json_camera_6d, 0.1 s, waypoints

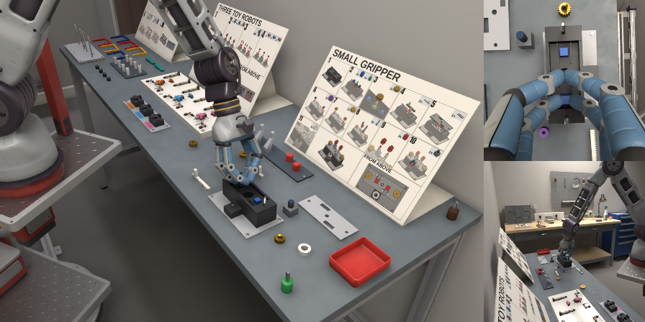R 5 37 908, 23 95 22, -85 31 -44, 0, tips 18 -6 145, 18 6 145, -18 13 146, -18 -10 146. Camera 619, 0 -83 -56
{"arm": {"position": [0.005, 0.037, 0.908], "rotation": [0.483, 0.089, -0.871, -0.845, 0.305, -0.438], "gripper": 0.000, "thumb": [0.018, -0.006, 0.145], "index": [0.018, 0.006, 0.145], "middle": [-0.018, 0.013, 0.146], "ring": [-0.018, -0.010, 0.146]}}

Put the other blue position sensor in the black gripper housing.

{"arm": {"position": [0.004, 0.039, 0.909], "rotation": [0.479, 0.083, -0.874, -0.848, 0.301, -0.436], "gripper": 0.000, "thumb": [0.018, 0.000, 0.143], "index": [0.018, -0.005, 0.140], "middle": [-0.018, -0.001, 0.141], "ring": [-0.018, 0.004, 0.141]}}
